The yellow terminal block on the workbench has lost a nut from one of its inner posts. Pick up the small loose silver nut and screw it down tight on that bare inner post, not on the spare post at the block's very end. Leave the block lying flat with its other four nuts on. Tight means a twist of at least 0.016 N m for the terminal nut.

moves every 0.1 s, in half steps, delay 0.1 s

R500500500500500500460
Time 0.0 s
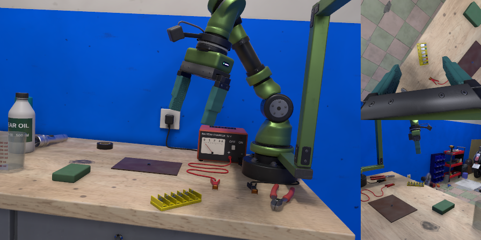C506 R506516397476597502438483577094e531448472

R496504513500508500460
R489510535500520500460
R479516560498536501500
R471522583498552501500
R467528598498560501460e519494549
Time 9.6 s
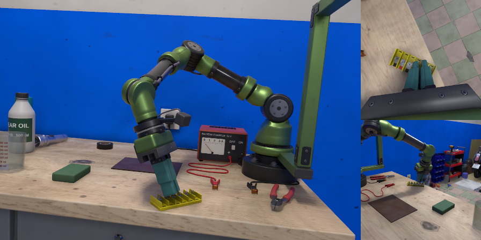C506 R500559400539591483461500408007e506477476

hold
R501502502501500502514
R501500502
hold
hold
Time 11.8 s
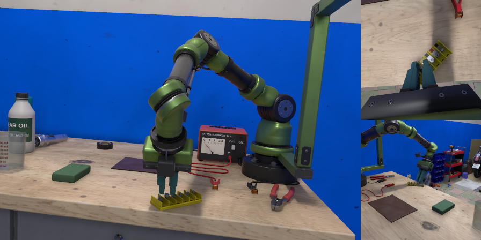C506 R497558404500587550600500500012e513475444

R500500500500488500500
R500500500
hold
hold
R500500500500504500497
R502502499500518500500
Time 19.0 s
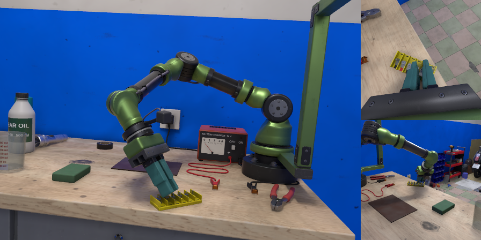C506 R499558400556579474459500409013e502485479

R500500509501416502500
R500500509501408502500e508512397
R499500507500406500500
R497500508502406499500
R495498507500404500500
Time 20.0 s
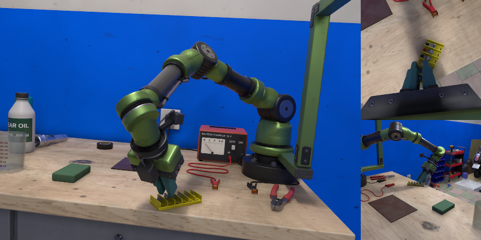C506 R498558404521579557594500465013e512483438

R496500500500446500495
R498500501500472500500
R500500500500492500500
hold
hold
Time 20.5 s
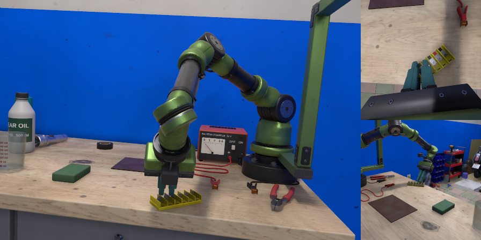C506 R497558404496579562600500506008e515478436

hold
R500500500500502500497
R500502500500516500500
R503504501500536500500
R504506500500558500500
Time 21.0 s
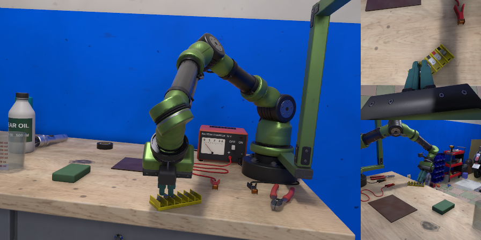C506 R497558404501579561600500498007e515478436

R506506499500574500500e477534512
R506506499500580500500e470534525
R506506499500582500500e469528536
R506506499500582500500e468524548
R505506497500582500500
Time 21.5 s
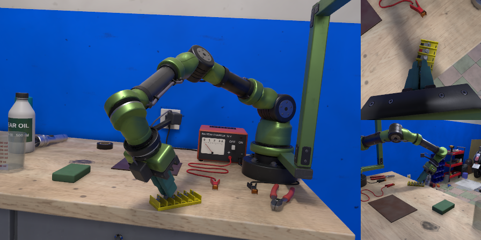C506 R498558403540579546576500435007e509486440

R504506495500582500500
R504506495500582500500
R503506496500582500500e476508589
R502506495500582500500e482506595
R502506495500584500500e490500598
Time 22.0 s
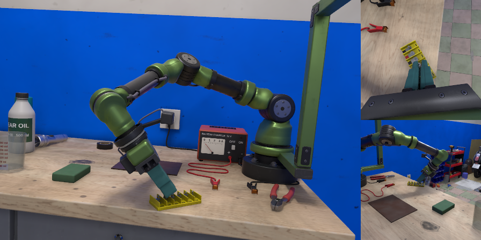C506 R499558402561579506511499401007e502488459

R499506494502580499500e499494593
R498506496502566499500
R499506498500548500505
R500504500500526500500
R501502502
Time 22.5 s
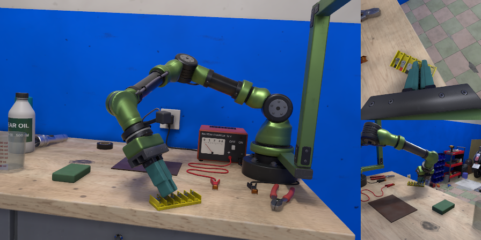C506 R499559400555579471454499411009e502486480

hold
R500500500
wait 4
R501498502500482500500
R502498504499460498500
R501500506500434496500
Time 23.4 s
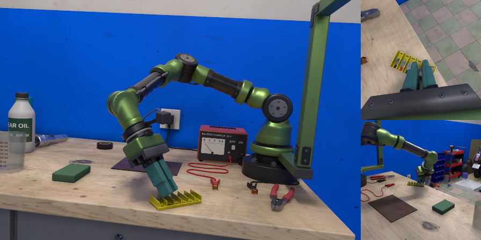C506 R499559400556579474457500410012e502486480

R502502508500416496500e497524398
R502500508500408496500e507520386
R497500508502406495500e519510384
R497498506502406495500e531504385
R497498506503406494500e537496398
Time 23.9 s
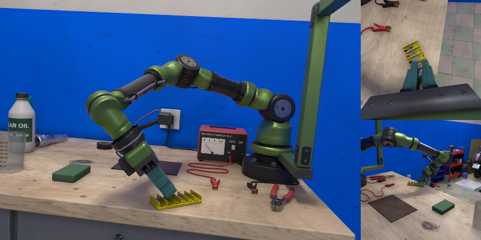C506 R499559403562576520530500405012e503490454

R497498506504404495500e543490413
R494500505504404495500
R493498504504406495500
R492498502505410497500
R494500501504426498500
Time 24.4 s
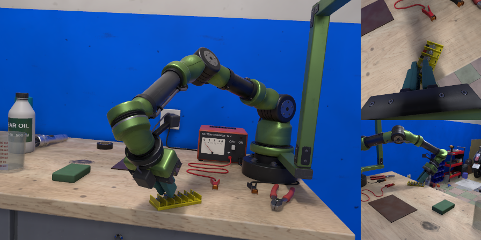C506 R498558404526572564593500463012e514487432

R496500500502446499495
R497500499502472499500
hold
R500500500500500500500
R500500500498502501500
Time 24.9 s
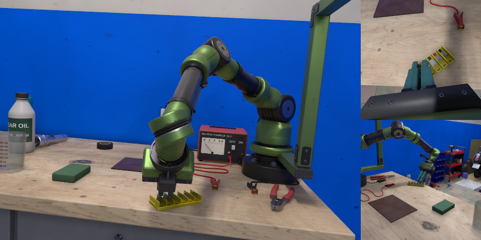C506 R496558404498570571600499504008e518482429

R502502499498518501500e490514503
R504504500500536500497e486526503
R505504502500558500506
R507504501500576500500
R506504499500584500500
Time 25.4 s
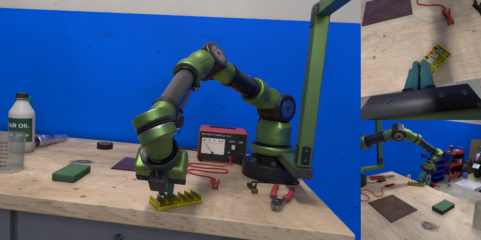C506 R497558404515571569598500479007e516486430

R505504497500584500500
R505506497500584500500e459528555
R504506495500584500500e455522575
R504506495500584500500e458514589
R503506496500582500500e463508598
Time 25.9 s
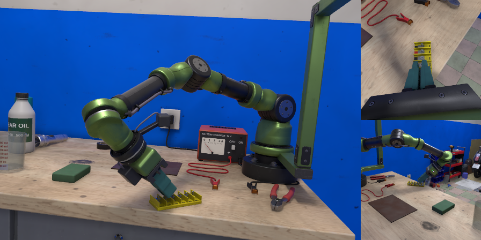C506 R499558403559571538555499416007e507493441

R503504496502568499500
R501504497502550499510
R501502497500528500505
R500500500
hold
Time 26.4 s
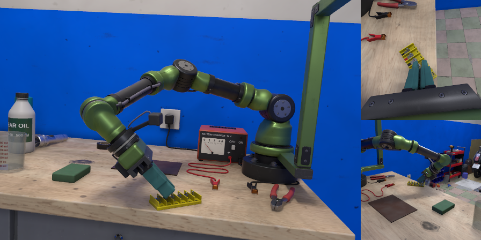C506 R499559402571571503505500400007e501493460

hold
hold
hold
R500500500500482500500
R499500503500458500500
R500500504500434500500
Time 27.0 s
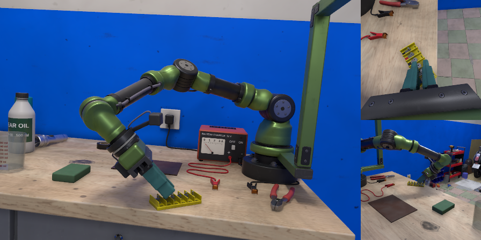C506 R499559402570571509514499401012e501493458

R497500508500416500500
R497498506500408500500
R496498505500410500500
R495498503500424500500e532486449
R495500503502446499495
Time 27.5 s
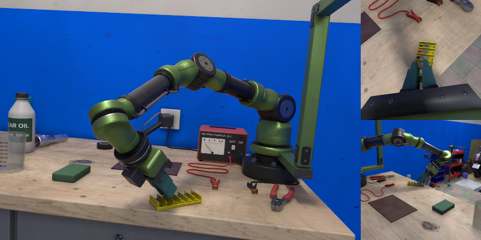C506 R498558403544571555579500438012e510491435

R496500502500472500500
R500500500500490500500
hold
hold
hold
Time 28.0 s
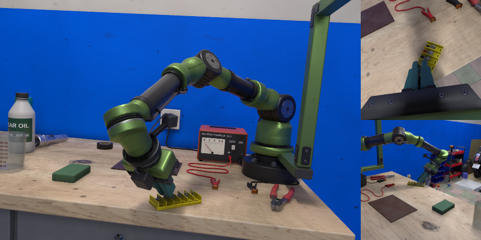C506 R498558404533571563589500454008e513489431

R500502500500502500500
R500504500500516500497
R502504499500532500500
R504506498500550500500
R505506497498564501500
R505506497500570500500e462518565
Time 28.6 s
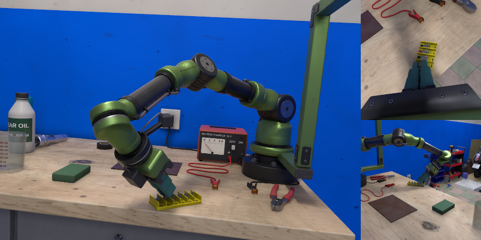C506 R498558403549571551572500431007e511491434

R503506496500572500500
R503506496500572500500
R503506496500570500500
R503506496500558500500
R501504497502542499505
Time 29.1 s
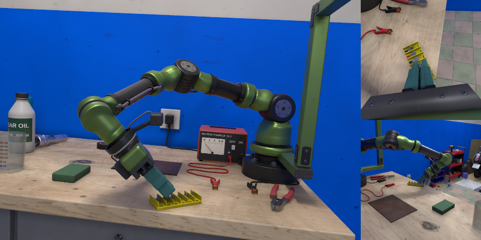C506 R499558402570571511516499401007e502494453

R502502499502524499500
R500500500
hold
hold
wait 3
R501500502500482500500
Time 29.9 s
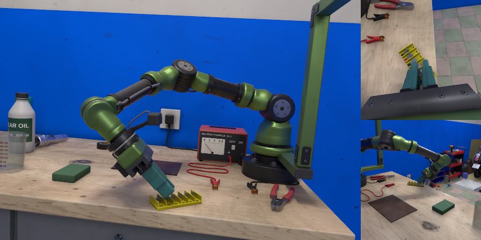C506 R499558401571570501502500400012e501493461

R500500504500460500500
R500500504500438500500
R498500505500422500500
R498500505500414500500
R496500505500416500500e537492427
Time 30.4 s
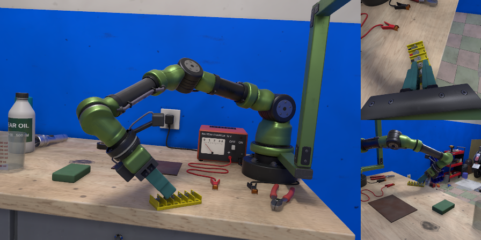C506 R499559403564571530543500410012e505493445

R496500505500432500500
R496500502500450500495
R498500501500472500500
hold
hold
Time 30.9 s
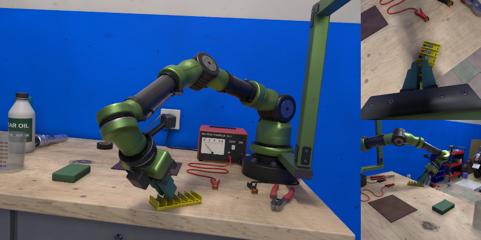C506 R498558403539571559583500445012e512491432

R500500500500502500500
R502502499500514500500
R502502499500528500500
R504502498499544498500
R504502498500556500500
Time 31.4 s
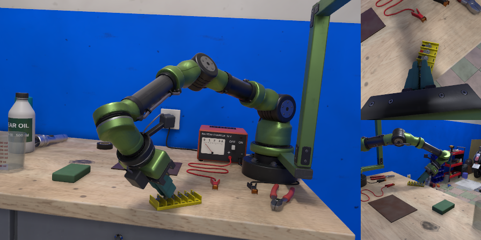C506 R498559403544571555578500437008e511491434

R503502496500562500500
R503502496500564500500e465512572
R503502496500564500500e465512581
R502502495500562500500
R502502495500550500500
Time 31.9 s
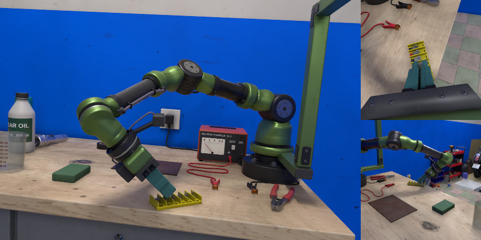C506 R499559402567571523532500405008e503494450

R501502497500536500505
R502500499500520500500
R500500500
hold
hold
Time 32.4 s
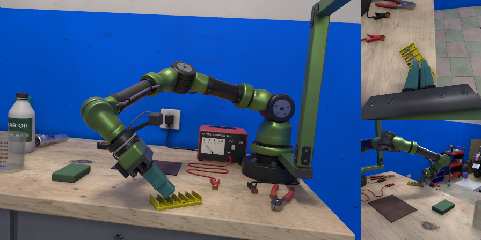C506 R499559401571571502504499400010e500494461

hold
hold
hold
R501500502500482500500
R500500504500464500500
R500500504500444500500
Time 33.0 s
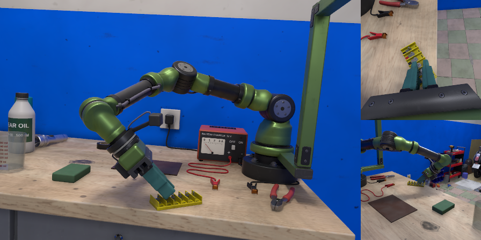C506 R499559402570571509513500401013e501494459

R498500505500430500500
R497498504501422502500
R496498505500422500500
R496500505500436500500
R497500504500454500495
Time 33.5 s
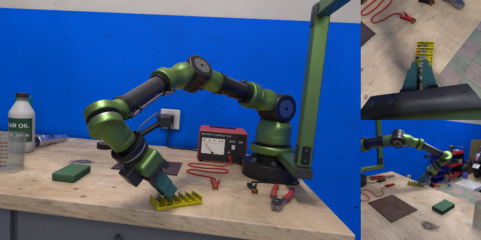C506 R498559403550571550570500429013e509492437

R498500501500474500500e508498489
hold
hold
hold
hold
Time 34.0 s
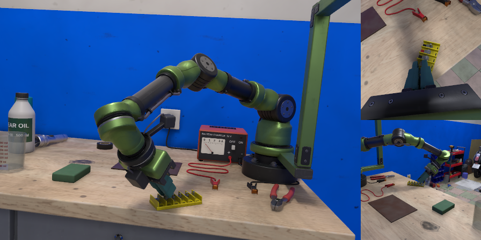C506 R498559403542571557581500441008e511491433

R500500500500502500497
R502502499500512500500
R502502499500526500500
R504502498500542500500
R504504498500554500500
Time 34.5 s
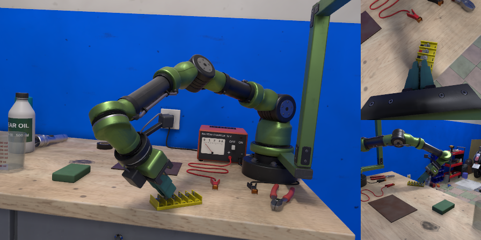C506 R498559403549571551572500431007e510492435

R503504496500558500500
R503504496500558500500
R503504496500558500500e471510574
R503504496500558500500
R501502497500548500500
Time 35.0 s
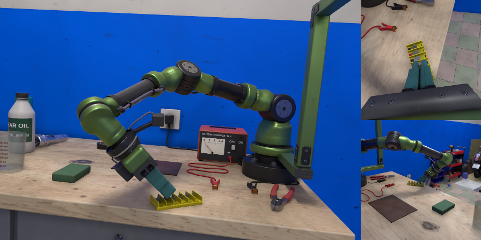C506 R499559402568571518526500404007e503494450

R501502497500534500505
R502502499500518500500
R500500500
R500500500
hold
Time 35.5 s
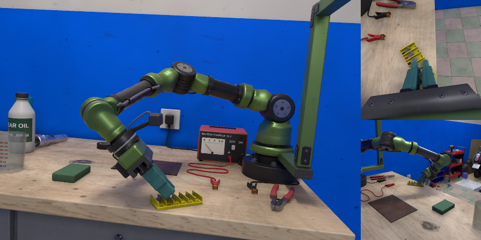C506 R499559401571571503505500400012e500495461

hold
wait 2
R500502504500460500500e508508451
R499502507500420500500e526504399
R500500504500400500500e541492380
R497498506500396500495
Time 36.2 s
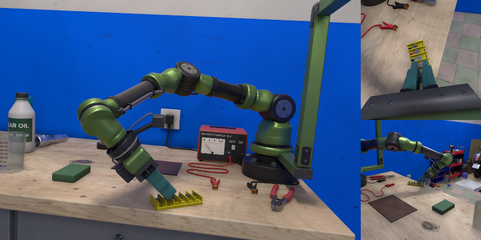C506 R499559402564571529542500409012e503495450

R496498505502422499500
R496498502500464500500
R498500501500490500500
R500500500
hold
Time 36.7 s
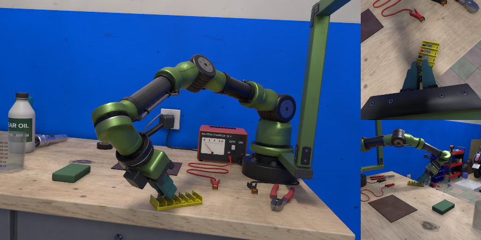C506 R498559403544571555578500437012e510492435

hold
hold
hold
R502500499500508500497
R502502499500518500500
R502502499500532500500
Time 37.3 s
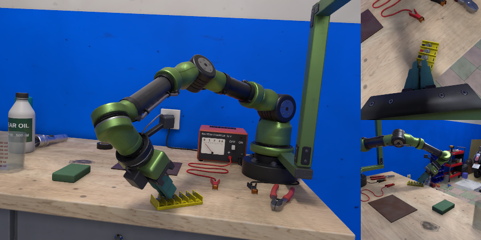C506 R498559403546571554576500435007e510492435

R504502498500546500500
R503502496500552500500e469516554
R503502496500554500500
R501502497500554500500
R501502497500554500500
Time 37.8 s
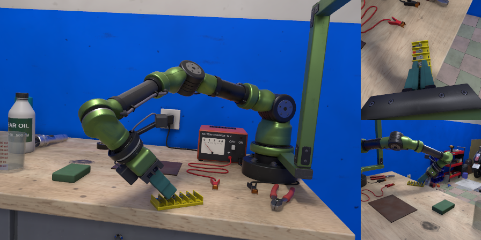C506 R499559402563571531544500410007e504495446

R500502496500548500500
R501502497500538500505
R501500497500522500500
R500500500500508500500
hold
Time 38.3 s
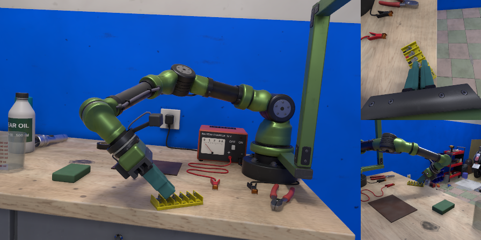C506 R499559401571571505508500400007e500496460

hold
hold
hold
R501500502500460500500
R501500506500420500500
R500498504500402500500
